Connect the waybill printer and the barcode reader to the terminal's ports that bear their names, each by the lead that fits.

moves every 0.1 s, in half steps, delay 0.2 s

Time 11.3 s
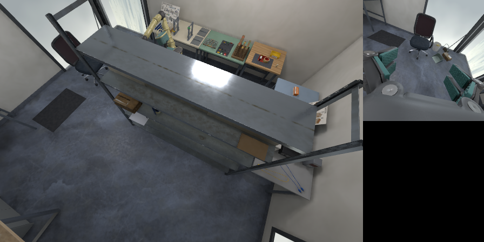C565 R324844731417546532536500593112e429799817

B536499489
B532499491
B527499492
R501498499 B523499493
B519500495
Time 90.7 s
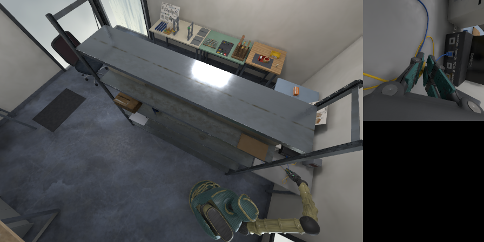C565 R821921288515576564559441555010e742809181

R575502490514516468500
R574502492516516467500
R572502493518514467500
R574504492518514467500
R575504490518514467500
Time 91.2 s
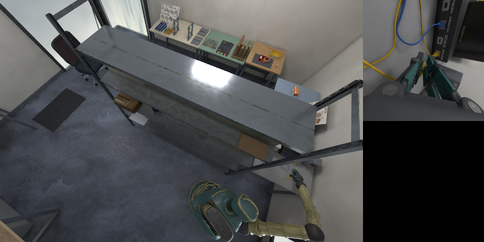C565 R841921286546559566546420539010e756821166

R575502493520512468500
R575500490521510467500
R577502489521510467500
R573506490521510467500
R565508494521510470500
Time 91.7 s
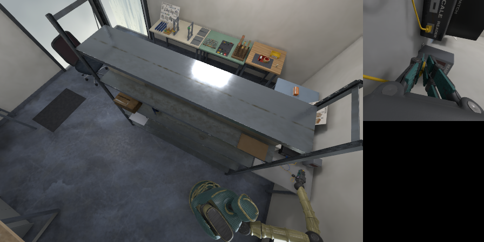C565 R863923283569528567521404518010e778860145

R547516501514506479500
R525524510506502489500
R507518510
hold
R500500500
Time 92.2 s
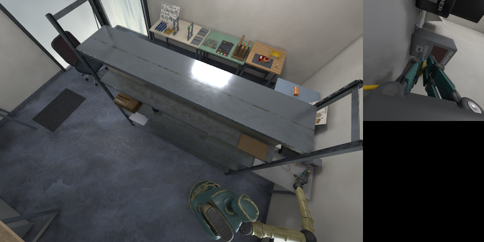C565 R876926283576508565505400506010e783877145

hold
R499500501
hold
R500500500
R504504507
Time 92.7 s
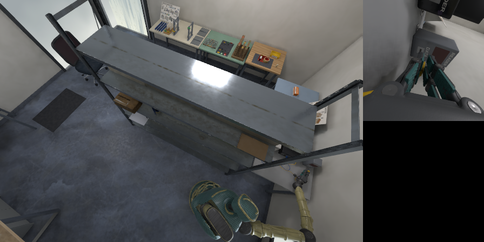C565 R876927284576507565504400506010e783879146

R509508513500502503500
R517516525
R524520535497502503500
R525518536
R520508531499502501500
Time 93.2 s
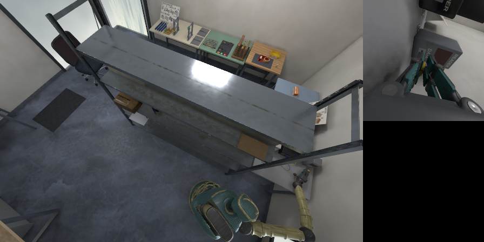C565 R879929286576508564506400506010e784880150

R513502526
R510498526
R509498519
R507498513
R505500509500498500500
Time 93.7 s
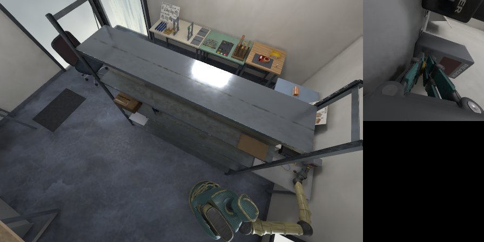C565 R884932295577510563507400507010e785881161

R507502510
hold
hold
R507500510
R509502513
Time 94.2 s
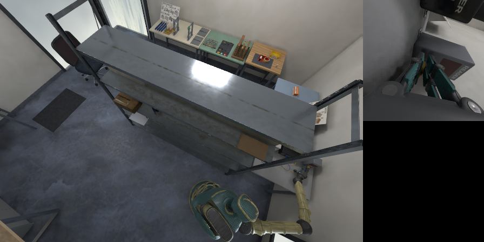C565 R885932296577509563506400507010e785882162

R513502518500496500500
R513502520
R515502522500496500500
R516502523500496500500
hold
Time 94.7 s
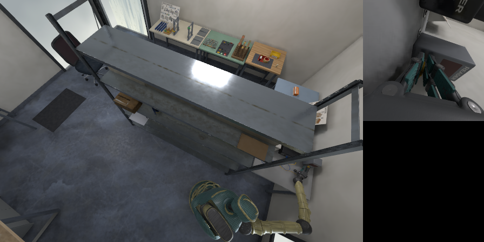C565 R885932297577509564506400507010e785882163

hold
R505500506500498500500
R497500497499502501500
R496500496
hold
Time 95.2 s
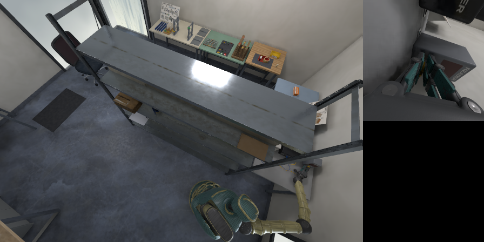C565 R885932297577509563506400507010e785882164

R496500498500498500500
R496500496
R496500496
R499500499
R499500501499502501512
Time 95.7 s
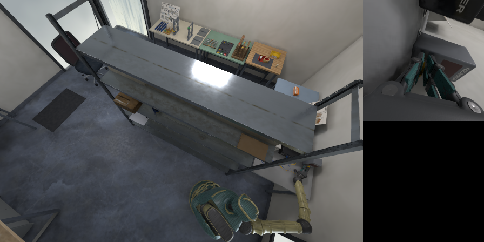C565 R885932297577509563506400507010e785881164

hold
R499500501500500500500
hold
hold
R490496495
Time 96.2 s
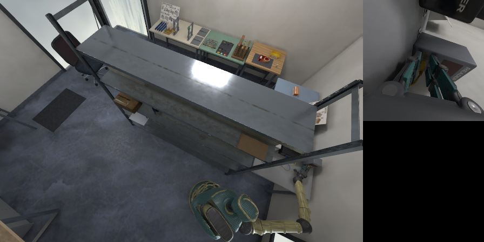C565 R885932297578510562507400507022e785881164

R481496488
R466492477
R456486467500500500512
R455468460
R462452456
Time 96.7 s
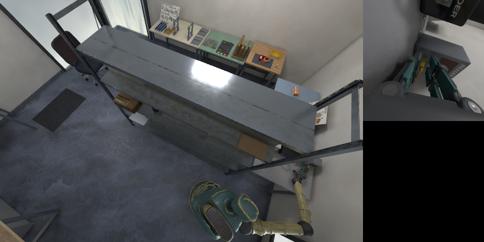C565 R880931293578510562507400507022e785879160

R479436451
R497428446500500500536
R501422448
R495424453
R489438464
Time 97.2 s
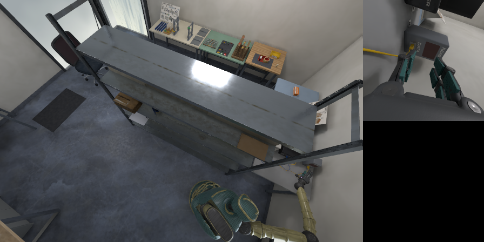C565 R874916280578509562507400507057e781869144

R488458475
R493480490
R499492499
hold
hold
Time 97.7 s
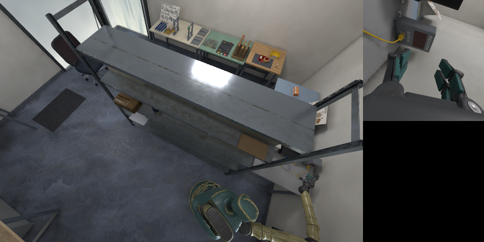C565 R872904273578510562507400507070e777861135

hold
hold
R497498503
hold
hold
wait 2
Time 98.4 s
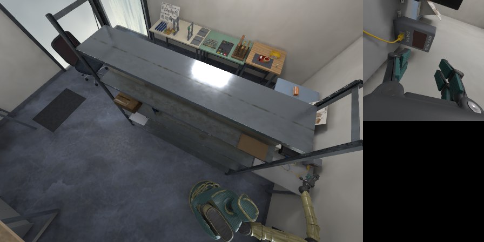C565 R872904273578510562507400507070e776861135

hold
hold
hold
hold
hold
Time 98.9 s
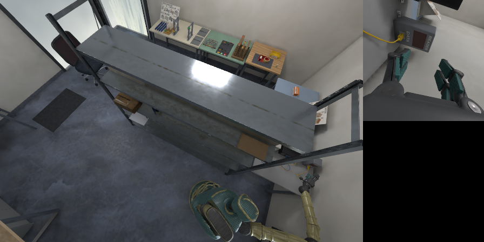C565 R872904273578510562507400507070e776861135

hold
hold
hold
hold
hold
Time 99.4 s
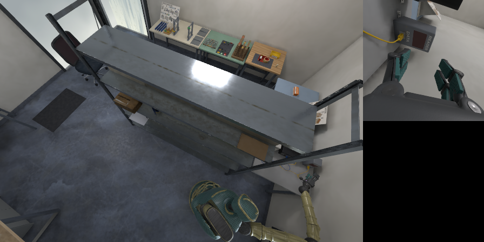C565 R872904273578510562507400507070e776861135

done
